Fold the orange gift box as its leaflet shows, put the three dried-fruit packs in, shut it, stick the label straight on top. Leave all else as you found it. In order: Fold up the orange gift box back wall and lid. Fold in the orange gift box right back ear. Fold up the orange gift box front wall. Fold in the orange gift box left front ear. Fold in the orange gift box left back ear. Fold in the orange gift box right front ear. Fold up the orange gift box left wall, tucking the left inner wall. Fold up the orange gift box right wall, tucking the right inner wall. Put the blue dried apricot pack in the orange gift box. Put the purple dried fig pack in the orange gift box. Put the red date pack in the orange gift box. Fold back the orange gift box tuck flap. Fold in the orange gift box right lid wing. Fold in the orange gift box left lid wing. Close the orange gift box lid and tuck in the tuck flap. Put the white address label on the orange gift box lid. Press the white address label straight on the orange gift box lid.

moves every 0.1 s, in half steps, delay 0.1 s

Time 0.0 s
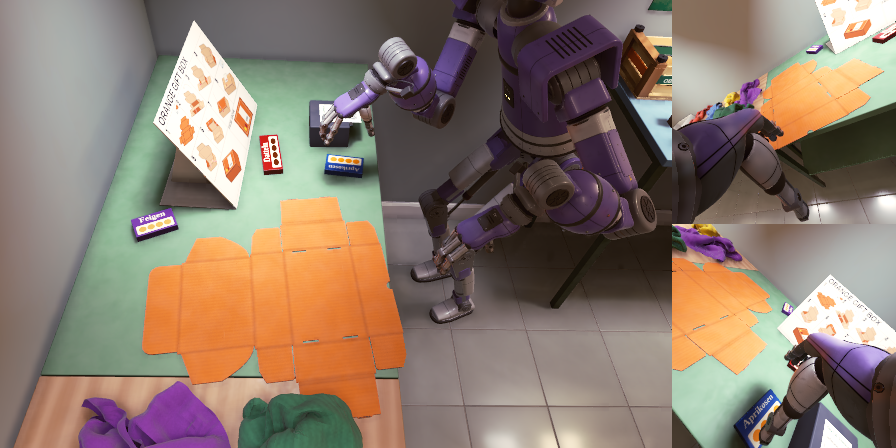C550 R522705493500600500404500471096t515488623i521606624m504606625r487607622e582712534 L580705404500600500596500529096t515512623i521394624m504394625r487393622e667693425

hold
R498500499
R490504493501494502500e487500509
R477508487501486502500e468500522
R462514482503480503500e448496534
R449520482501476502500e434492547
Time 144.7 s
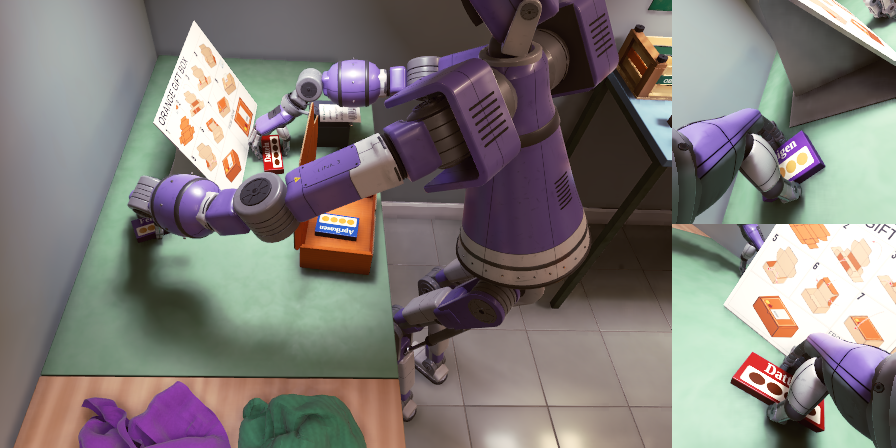C550 R471737509499600491402498482049t515512625i521577626m504576626r487576622e567676514 L408737444490599497545502411058t515492624i521418626m504419625r488420622e483662393

Rt500503500i500498500m500499500r500499499 Lt501483498i500509499m500503499r500502500
Rt500511499i500498499m500496499r500499499 Lr500503499
Rt501518498i499496499m500495499r500498499 Lt500485498i500510499m500505499
Rt500517498i499493499m500496499r500499500 Lt500485499
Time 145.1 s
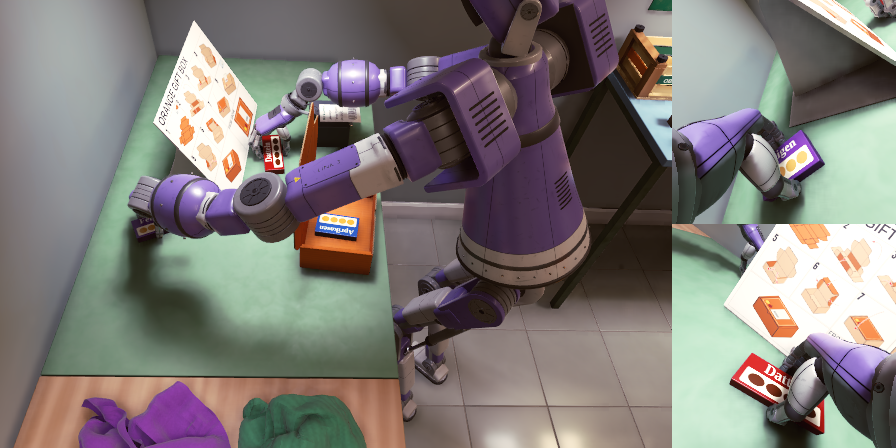C550 R471737509500600491402498482048t515512625i521575626m504575625r487574622e567676514 L408737444490599497545502411053t516488624i521420625m504419625r487420622e483662393

Rt500517498i499491499m500494499 L500500500
Ri500490498r501498500
Rt500515498
hold
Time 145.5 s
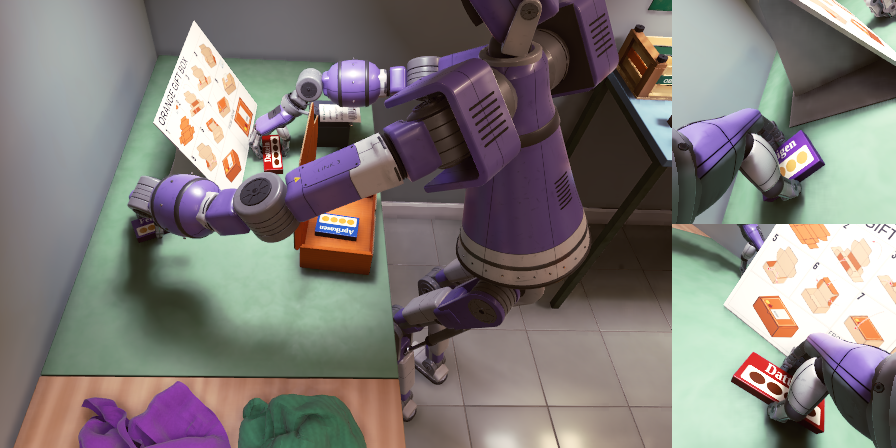C550 R471737509499600491402498482046t516514624i521575626m504574625r487574622e568676514 L408737444490599497545502411053t516488624i521421625m504420625r487421621e483662393

R500484500 L500484500
R501456502 L500456500e494470473
R505430510 L504428501e492454458
R513418521 L510412503e496448453
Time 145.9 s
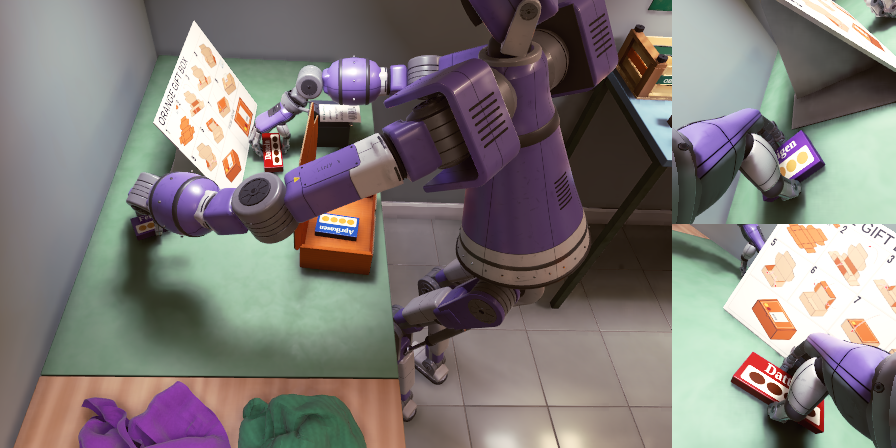C550 R471733509499600491402498482045t516513624i521574625m504574625r488574622e568676516 L408733444490599497545502411053t516488624i521421625m504420625r487421621e482659390

R519414533 L518406501e501448448
R527414542 L526408496e507448444
R539426543 L538414484
R552442537 L550424473t499485498
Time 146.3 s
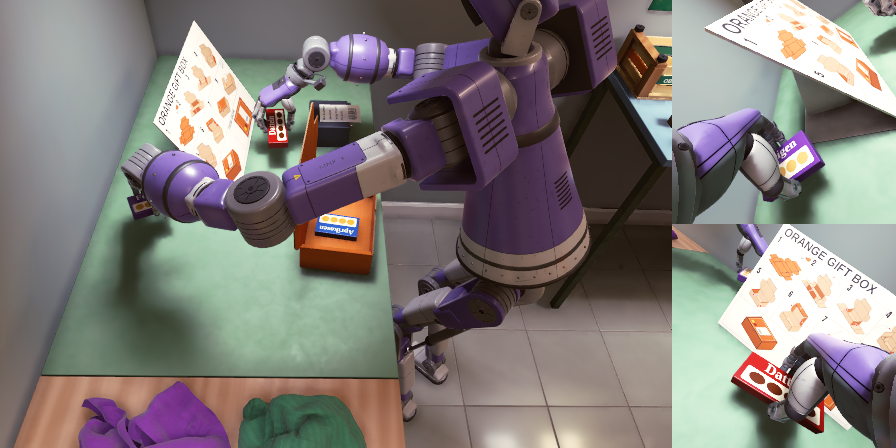C550 R475716515499600491402498482045t516513624i521574625m504574625r488574622e573672525 L412714444490599497545502411053t516488624i521421625m504420625r487421621e482648379

R564460530 L557430465
R575480521 L560436462
R585494517 L558434459
R587498516 L558434459
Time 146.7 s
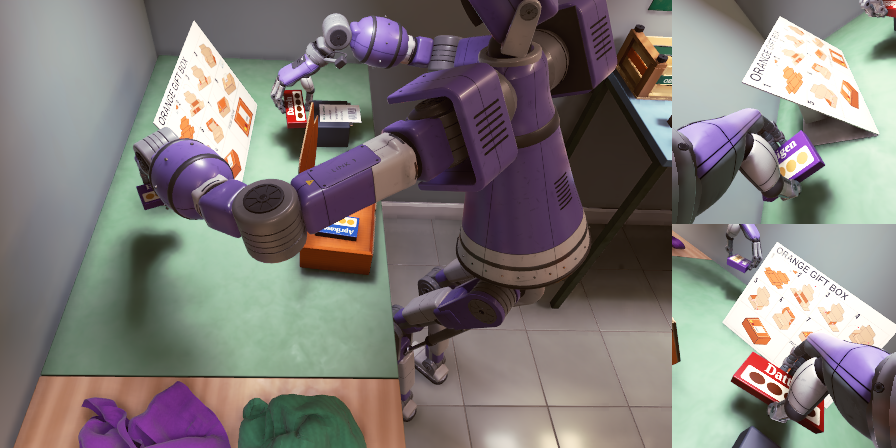C550 R489707522499600491402498482045t516513624i521574625m504574625r488574622e585673534 L423699437490599497545502411053t515489624i521421625m504420625r487421621e488637364

R588500514 L545450470
R588502514e586502526 L524476484
R588502514
R585500515 L498500501
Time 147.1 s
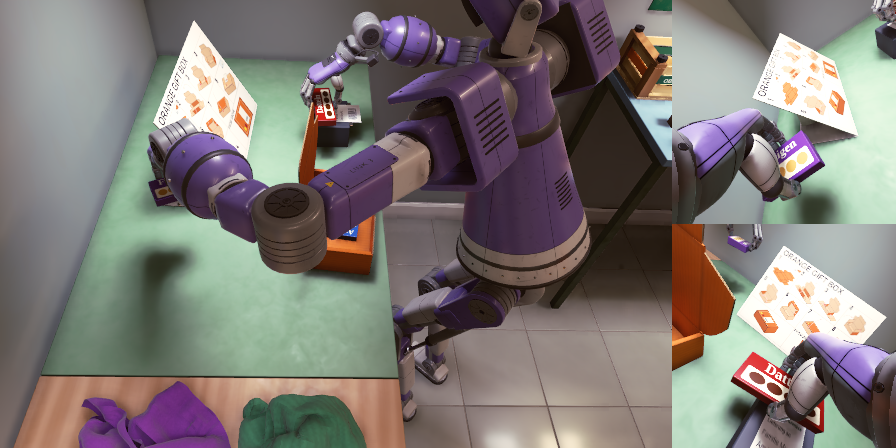C550 R508707525499600492402497482045t516513624i521574625m504574625r488574622e604675540 L432689430490599497545502411053t515489624i521421625m504420625r487421621e495629355

R588500514
R588500514 L500498500
R570500511
R536500507t499516498i500492499r500498499
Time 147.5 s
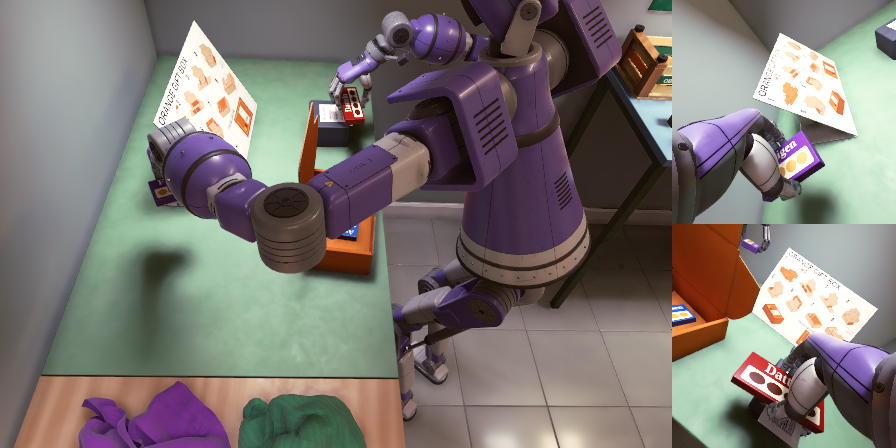C550 R526707527499600491402498482045t516513624i521574625m504574625r488574622e622674543 L432689431490599497545502411053t515489624i521421625m504420625r487421621e495629355

hold
hold
hold
B498499503
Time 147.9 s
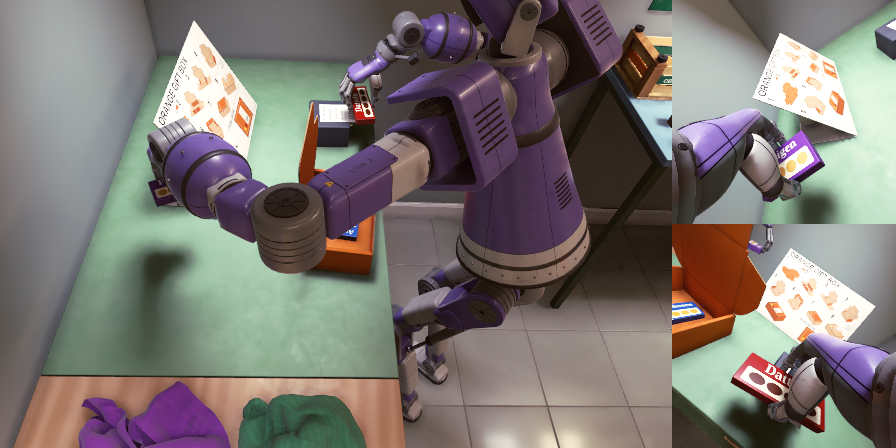C550 R530707528499600491402498482045t515513624i521574625m504574625r488574621e627673543 L432689430490599497545502411053t515489624i521421625m504420625r487421621e495629355

B493496511
B486493524
B478489537
B471485549
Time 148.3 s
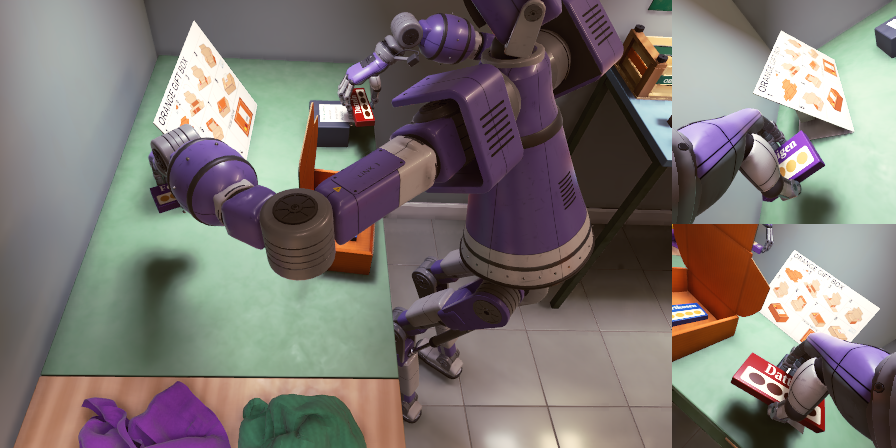C550 R530707525500600491402498479045t515513624i521574625m504574625r488574621e626673543 L434690425491599497548502412053t515489624i521421625m504420625r487421621e500629351

B466481558
Rr500499500 B462478566
B458476573
B456475577
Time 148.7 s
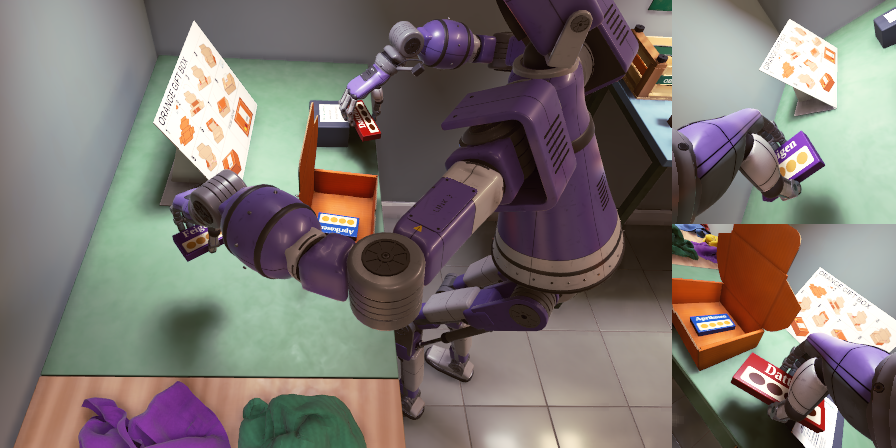C550 R531707510501600491407498463045t515514624i521574625m504574625r488574621e623673543 L454690395491599495561502421053t515489624i521421625m504420625r487421621e531629333

B455474579
B455474579
B457475574
B460477570
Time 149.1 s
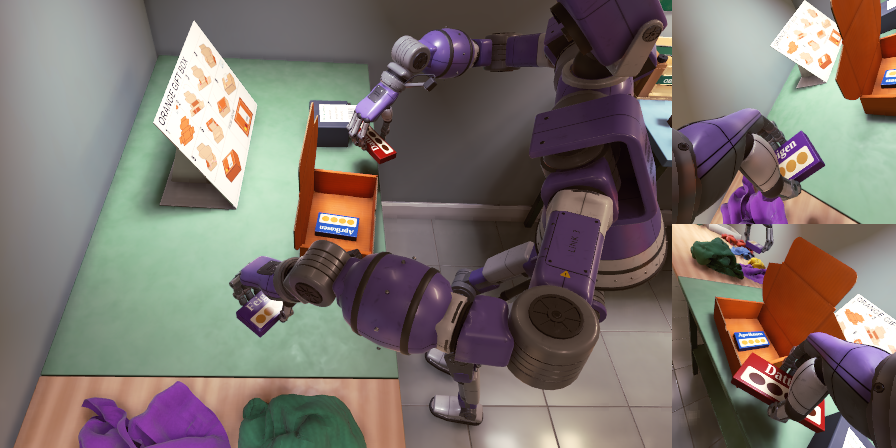C550 R539707487503600492420498441045t515514624i521574625m504574625r488574622e618673542 L494689355492599493580502439053t515489624i521421625m504420625r487421621e588629315

L498502501498500499500 B463479565
B468482556
B474486544
B480490534
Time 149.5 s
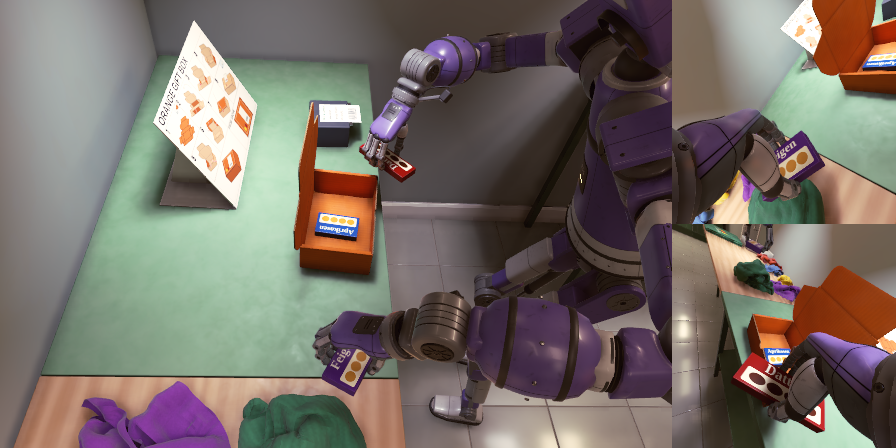C550 R546707474505600493430498428045t515514624i521574625m504574625r488574622e616673542 L523689337493599492588502453053t515489624i521421625m504420625r487421621e617629312

B488494521
Rt501516498
hold
hold
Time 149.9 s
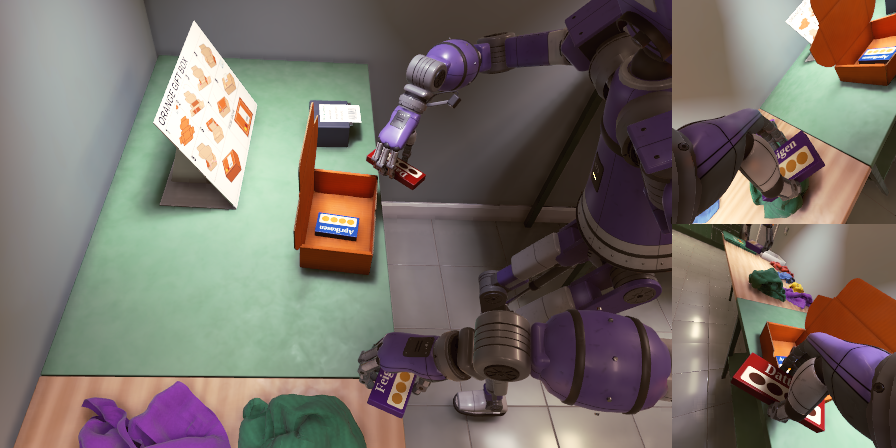C550 R550707468505600493435498424045t515514624i521574625m504574625r488574622e615673541 L537689330494599491591502459053t515489624i521421625m504420625r487421621e632629312

hold
hold
hold
hold
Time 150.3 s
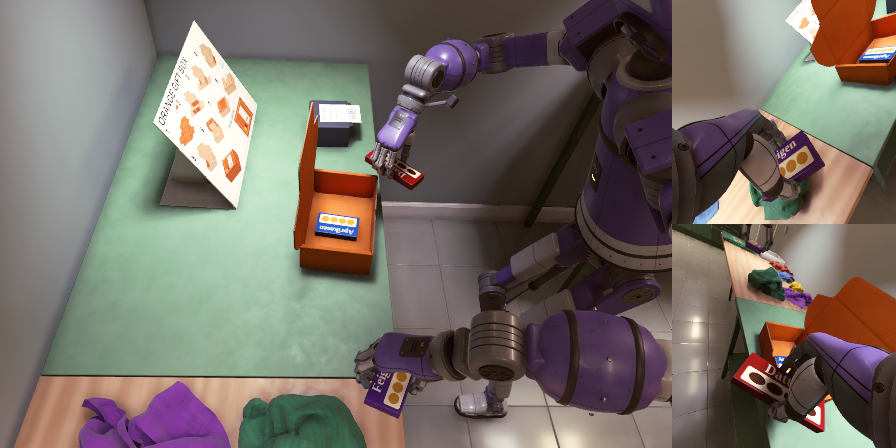C550 R550707469505600493435498424045t515514624i521574625m504574625r488574622e615673541 L535689330494599491591502459053t515489624i521421625m504420625r487421621e632629312

R496500499500502500500 L498502506
R484500491500516500500 L492510539
R470502481500530500500 L482520578499498502500
R461504476500538500500 L477526595
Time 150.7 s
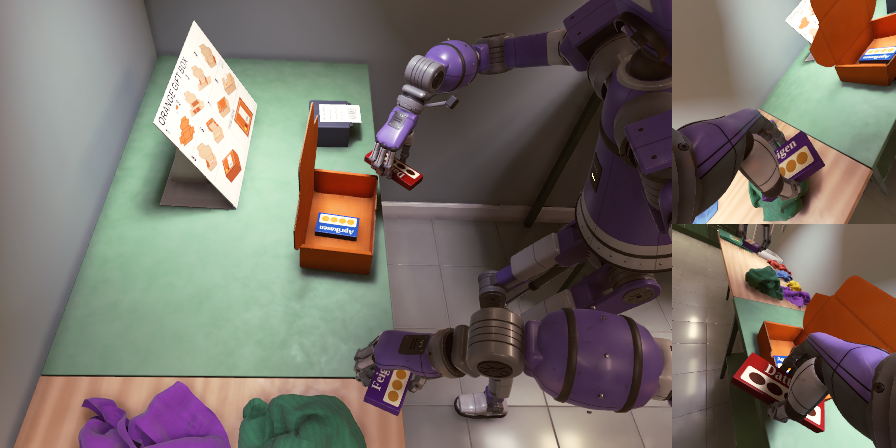C550 R548707468505600493432498427045t515514624i521574625m504574625r488574622e614673540 L535690334494599491591502459053t515489624i521421625m504420625r487421621e631630312

R459504475500540500500 L476526599499496502500
R461504476500538500500 L477524597
R463504476500538500500 L479524596499498504500
R463504476500538500500 L479526596499498504500
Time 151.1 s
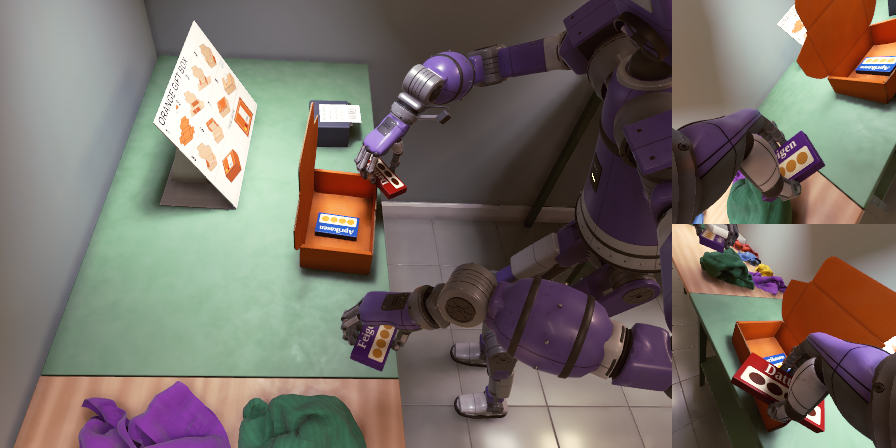C550 R540708463503600491414498449045t515514624i521574625m504574625r488574622e609678533 L530696354493599490592502461053t515489624i521421625m504420625r487421621e621638315

R461504476500540500500 L478526600
R459504475501540502500 L477526597499496502500e436544537
R461504476501538502500 L477524597
R461504476500538500500 L479524598499498504500
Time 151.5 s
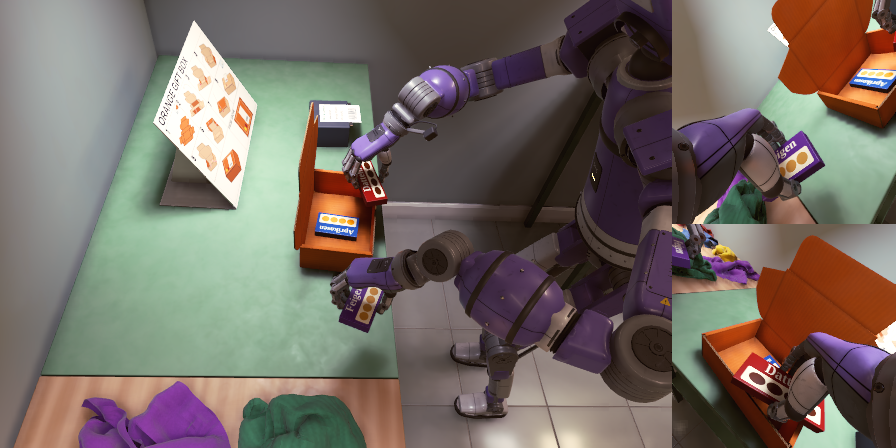C550 R532709458501600491403498475045t515514624i521574625m504574625r488574622e604682522 L526701375492599489593504463053t515489624i521421625m504420625r487421621e609647321

R461506476500538500500 L479524590
R463512472500534500500 L488516555499498502500
R462524467502528501500
R465548464502516501500 L502498501
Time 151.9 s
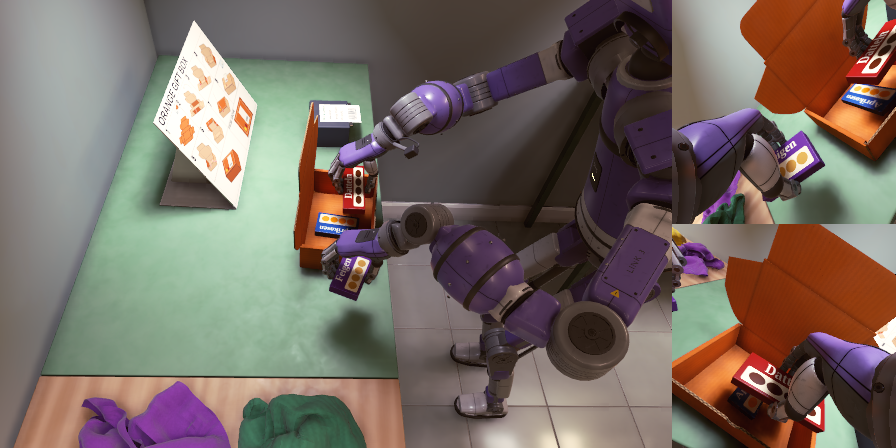C550 R523711453499600491400499502045t515514624i521574625m504574625r488574622e598684510 L522706392490599488593505465053t515489624i521421625m504420625r487421621e598656331

R469572463
R482582476499502502500 L500500500
R494574492499500502500
R500552500e511510499
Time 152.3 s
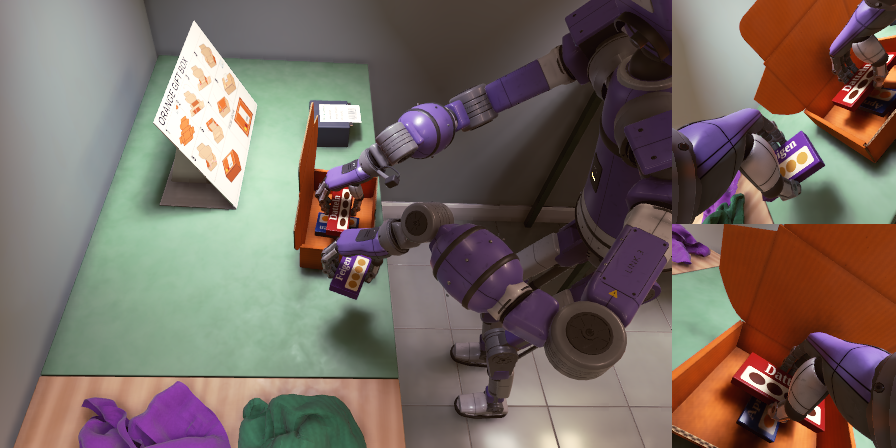C550 R517726446498600492401499511045t515514624i521574625m504574625r488574622e598687499 L522706392490599489593505465053t515489624i521421625m504420625r487421621e598656331

R502534501t502516498m501494498r499499500e506504502
R502514501
hold
hold
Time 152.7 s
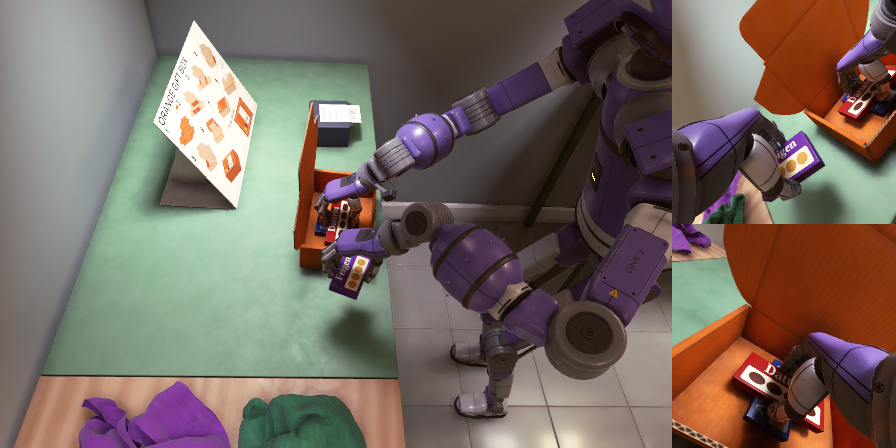C550 R517732446497600491401498510045t516513625i521574625m504574625r487574622e599687499 L522706392490599489593505465053t515489624i521421625m504420625r487421621e598656331

hold
Rt500508499i500496499m500497499
Rt499500500i500499500m500500501
Rt500499500i500501500m500501500r500501500
Rt500499500i500502500m500502500r500502500
Rt500499500i500503500m500502500r500503500
Rt500498500i500503500m500503500r500504500
Rt500495500i500507500m500507500r500508500
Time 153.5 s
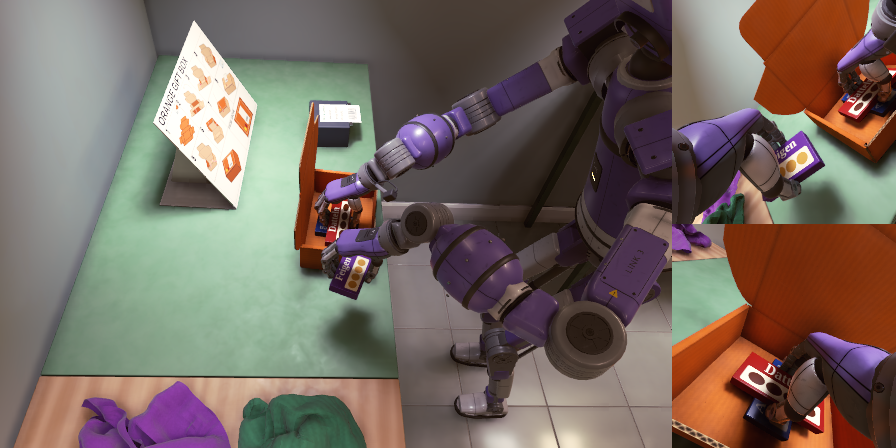C550 R517732446497600491401498510051t516511625i521577626m504576625r487576622e599687499 L522706392490599489593505465053t515489624i521421625m504420625r487421621e598656331

Rt499497500m500507500
Rt499500500r501505500
Rt499503500
R498498499
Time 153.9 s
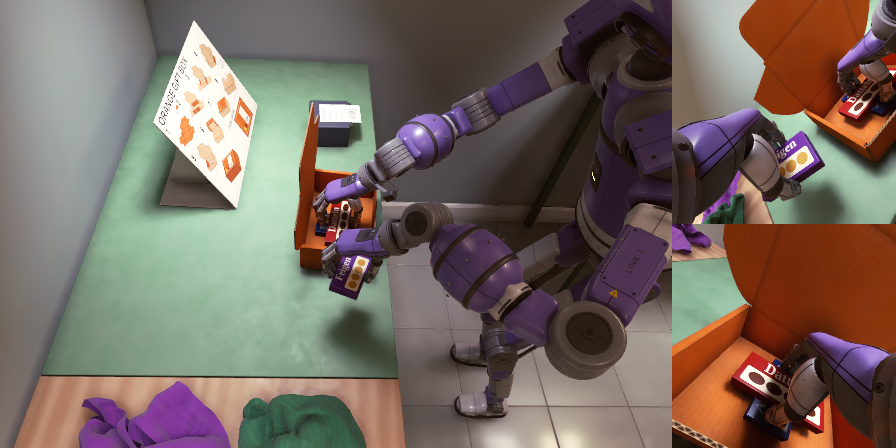C550 R517732446497600491400498510060t515508625i521583626m504583625r487583622e599687499 L522706392490599489593505465053t515489624i521421625m504420625r487421621e598656331

Li499509499m500503500r501502500
R502474501
R506434500
R512408510
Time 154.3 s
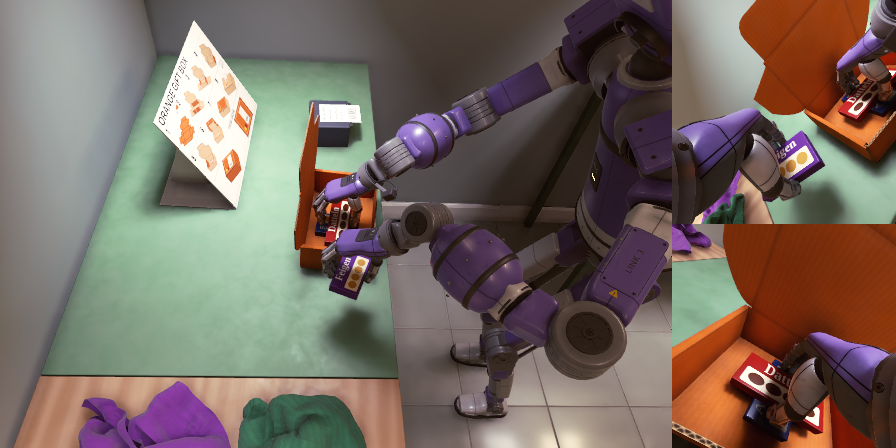C550 R517730446498600492400498510058t515510625i521583625m504583625r488584622e598687499 L522706392490599489593505465053t515488624i521421625m504420625r488420621e598656331

R520414525
R529432549e503486553 L500500513500498500500
R536452574 L498502533501496498500
R537470591502494499500 L498504562501492498500
